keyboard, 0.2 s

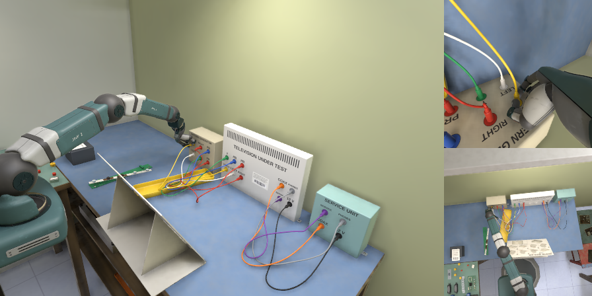R -113 612 1307, 79 57 24, -59 58 56, 0, tips 20 35 105, 20 56 108, 7 44 63. Base. Camera 720, 2 43 90, 100 -5 0

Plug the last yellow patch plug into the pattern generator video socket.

> a3 s1 z4 thumb 0 -7 3 index -1 8 3
